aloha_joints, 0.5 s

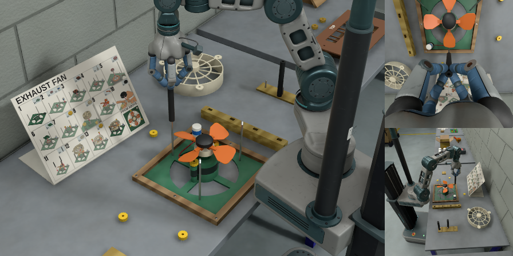R joints 36 -85 20 75 0 86 -8, 466 209 1081, 0 0 -100, 56 83 0, 10, tips 0 -15 156, 15 0 157, 0 14 157, -14 0 157. Torso joints 580. Base. Camera -609 1089 2024, 58 -52 -63, -67 -74 0
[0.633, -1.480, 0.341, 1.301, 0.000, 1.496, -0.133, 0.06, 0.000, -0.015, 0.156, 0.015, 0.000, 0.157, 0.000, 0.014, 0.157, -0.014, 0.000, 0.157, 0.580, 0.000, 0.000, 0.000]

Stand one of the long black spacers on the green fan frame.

[0.657, -1.505, 0.356, 1.353, -0.002, 1.429, -0.130, 0.00, 0.000, -0.001, 0.148, -0.009, 0.000, 0.141, 0.000, -0.011, 0.141, 0.011, 0.000, 0.141, 0.580, 0.000, 0.000, 0.000]
